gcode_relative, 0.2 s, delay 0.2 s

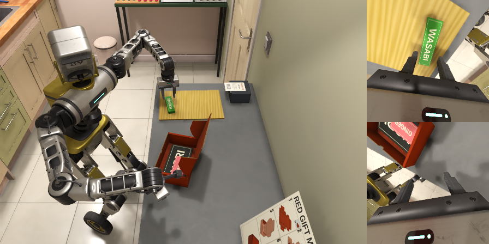R 503 -209 126, -18 35 -92, 82 -47 -34, 76. L 265 353 70, 0 -1 -100, -80 -60 0, 49. Base. Camera 824 -672 1053, -29 64 -71, 91 42 0

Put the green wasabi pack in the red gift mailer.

T2 G91 G1 X4.3 Y-3.6 Z-20.8 A0.3 B0.1 C-0.2 S48.6
